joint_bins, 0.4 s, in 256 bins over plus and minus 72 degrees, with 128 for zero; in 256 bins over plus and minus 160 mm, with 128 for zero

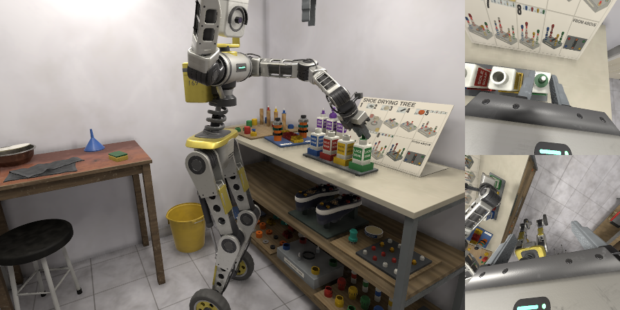R joints 158 28 -135 74 -36 106 -151, 407 -225 1345, 0 0 -100, 0 -100 0, 110. L joints 86 2 -109 63 -123 85 113, 592 78 939, 46 45 -77, 70 -72 0, 30. Torso joints 462. Base. Camera 542 -1181 1231, -36 88 -30, 93 37 -4

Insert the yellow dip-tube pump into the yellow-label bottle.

128 128 128 128 128 128 128 255 135 134 132 138 132 133 127 70 128 128 128 128
